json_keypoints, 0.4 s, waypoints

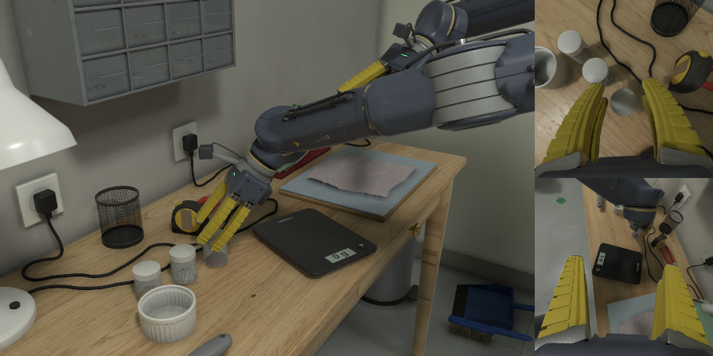R 502 -198 263, 67 42 -62, 61 -78 13, 110. L 815 -91 63, 61 8 -79, 13 -99 0, 59. Camera 720 745 537, -2 -92 -40, -100 3 -1
{"right": {"points": [422.0, -248.4, 337.6, 462.0, -147.3, 255.1, 541.6, -249.0, 271.7]}, "left": {"points": [742.0, -100.0, 158.2, 820.0, -130.2, 63.5, 810.0, -51.8, 63.3]}}

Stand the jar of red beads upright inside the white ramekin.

{"right": {"points": [422.0, -248.6, 337.6, 462.0, -147.4, 255.1, 541.6, -249.1, 271.7]}, "left": {"points": [745.2, -99.0, 154.4, 822.2, -118.5, 60.0, 815.0, -61.4, 59.8]}}
